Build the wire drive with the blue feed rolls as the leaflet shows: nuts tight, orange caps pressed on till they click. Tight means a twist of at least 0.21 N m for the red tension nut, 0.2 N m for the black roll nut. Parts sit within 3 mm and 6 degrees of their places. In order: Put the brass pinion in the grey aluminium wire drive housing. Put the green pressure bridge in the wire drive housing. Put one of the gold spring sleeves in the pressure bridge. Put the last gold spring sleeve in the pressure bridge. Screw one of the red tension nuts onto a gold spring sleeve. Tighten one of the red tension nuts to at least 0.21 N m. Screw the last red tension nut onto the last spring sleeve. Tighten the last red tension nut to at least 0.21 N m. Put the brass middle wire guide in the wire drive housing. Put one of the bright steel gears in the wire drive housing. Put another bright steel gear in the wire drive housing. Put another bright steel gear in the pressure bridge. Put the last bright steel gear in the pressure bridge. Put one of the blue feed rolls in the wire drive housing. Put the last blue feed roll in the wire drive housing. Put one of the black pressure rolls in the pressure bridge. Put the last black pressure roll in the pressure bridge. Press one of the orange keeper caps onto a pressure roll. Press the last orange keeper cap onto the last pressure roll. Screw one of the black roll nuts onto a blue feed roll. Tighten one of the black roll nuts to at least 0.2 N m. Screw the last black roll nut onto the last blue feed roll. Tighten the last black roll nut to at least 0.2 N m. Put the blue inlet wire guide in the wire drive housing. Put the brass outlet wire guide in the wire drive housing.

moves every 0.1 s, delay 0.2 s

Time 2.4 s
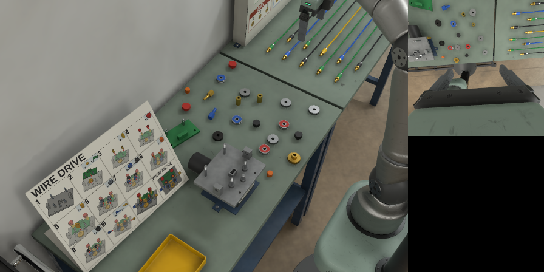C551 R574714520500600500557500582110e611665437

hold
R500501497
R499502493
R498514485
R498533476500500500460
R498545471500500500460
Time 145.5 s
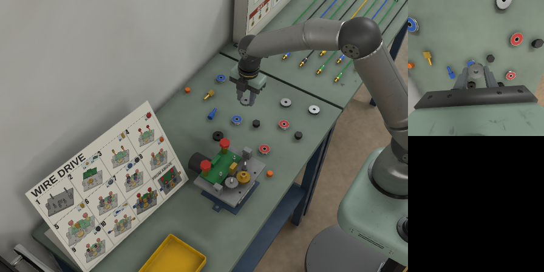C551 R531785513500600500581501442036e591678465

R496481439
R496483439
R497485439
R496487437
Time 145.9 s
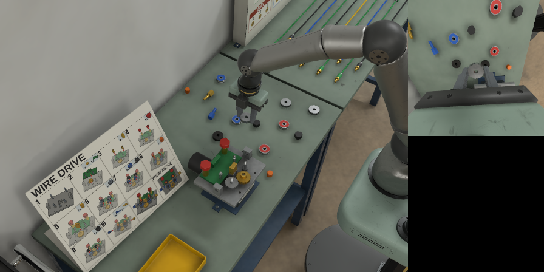C551 R529776486500600500581500442036e600671452

R496491439
R497499449
R498507462
R499514480
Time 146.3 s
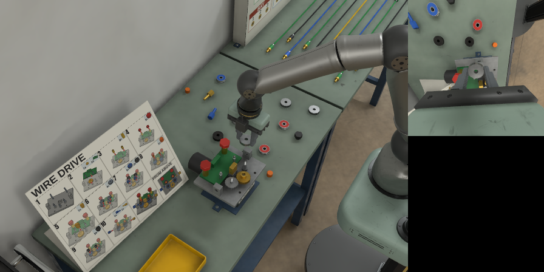C551 R527771458500600501581500442036e606669444

R499517494
R500512499
hold
hold
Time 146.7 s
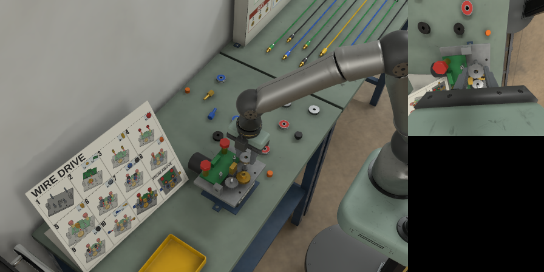C551 R527776448500600500582500442036e603670441

hold
hold
R499500500
R499501500
R500503500
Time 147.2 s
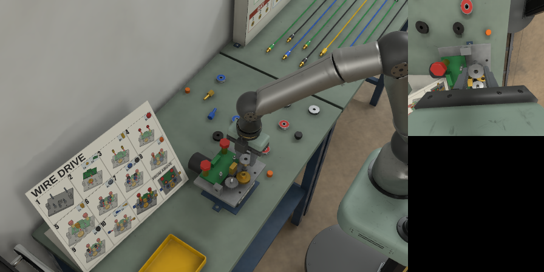C551 R527777448500600500582500442036e603670441

R500504500
R500505500
R500505501
R500504501
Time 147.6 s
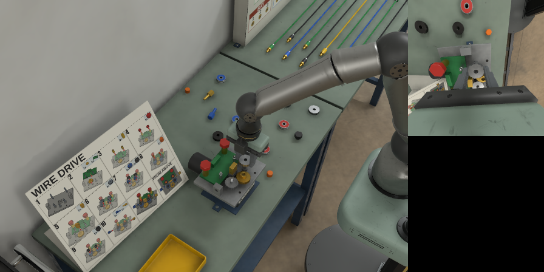C551 R526778448500600500582500442036e602670441

R500504500
R500505500
R500505500
R500506500
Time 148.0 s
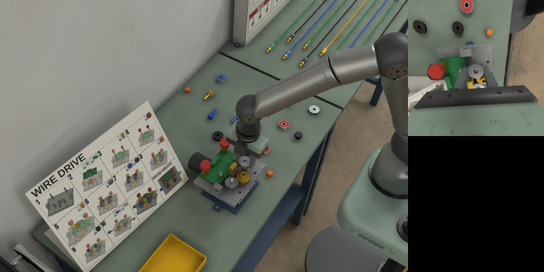C551 R526780448500600500581500442036e601671441

R500505500
R500505500
R500504500
R500504500
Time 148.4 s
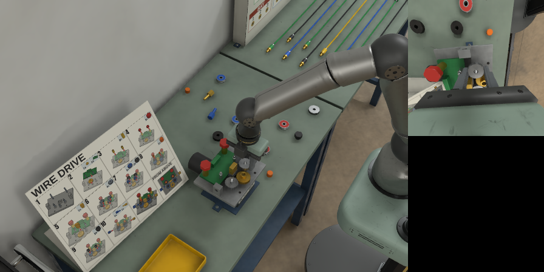C551 R527783448500600500582500442036e600671441

R500505500
R500505500
R500504500
R500503500
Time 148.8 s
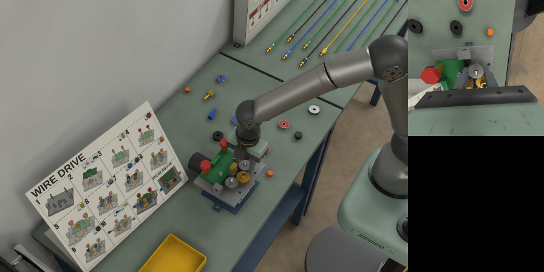C551 R527785448500600500582500442036e599672441

hold
hold
R500501500500500500510
R500501500500500500505
R500500500
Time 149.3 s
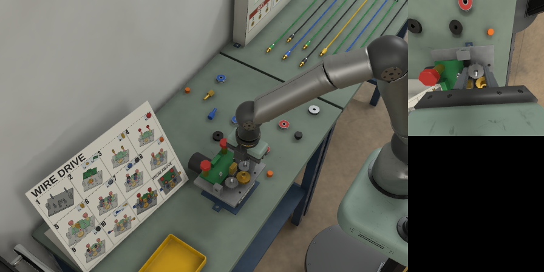C551 R527786448500600500582500442036e598672441

hold
hold
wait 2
R500487500
R500475501
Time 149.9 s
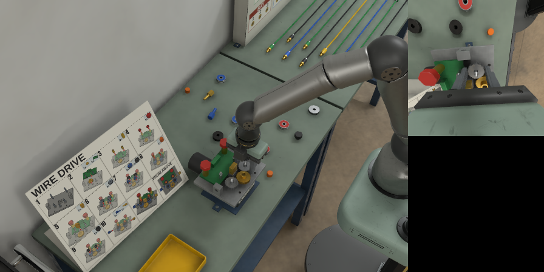C551 R526786448500600500582500442041e598672441

R502471504500499500500
R505475510500498500508
R513483527500493500500
R521493544500489500500
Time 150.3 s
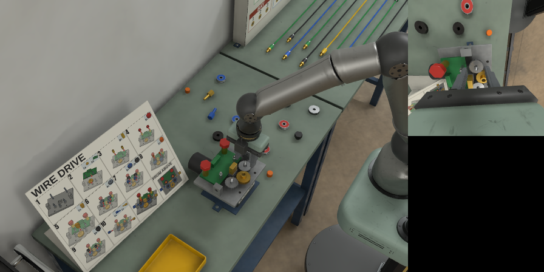C551 R527777449500600500582500443041e603670441

R525501554500487499500
R527506555500485499500
R527510556500485500500
R527512556500486500500
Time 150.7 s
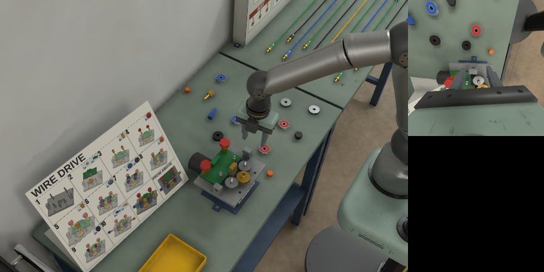C551 R535773466500600500589500455049e610667447

R526514555500486500500
R527515555500486500500
R527516555501486500500
R526518554501486500500
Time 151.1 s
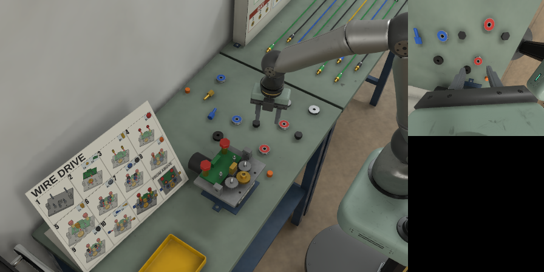C551 R547778490500600499597500476049e611667455

R526520553500486500500
R525522553500486500500
R524525551501486500500
R522527545501488500500
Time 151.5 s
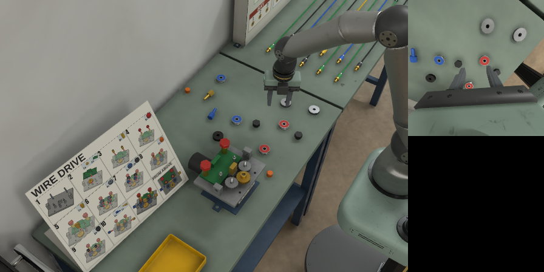C551 R559786514500600499600500498049e608670465

R515525531501492500500
R508521516500496500500
R502512505
hold
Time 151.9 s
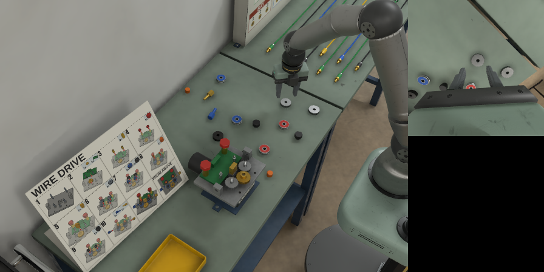C551 R569798533500600500599500515049e604676479

R500500500501500500500
hold
hold
R500510500
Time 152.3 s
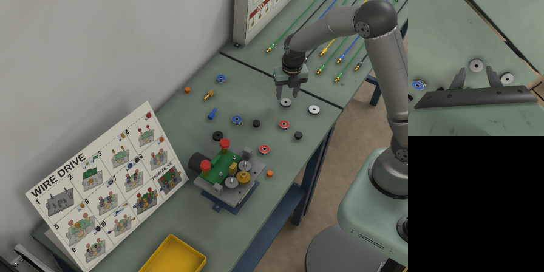C551 R569801535500600500599500516049e602677481

R501520499
R501520499
R500513500
R499506500
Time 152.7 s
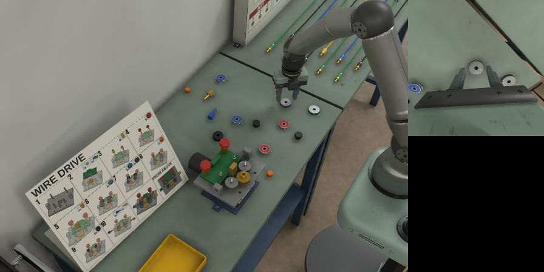C551 R570805535500600500599500516049e601679483

R500502500
hold
R500500500500500500460
R500500499500500500460
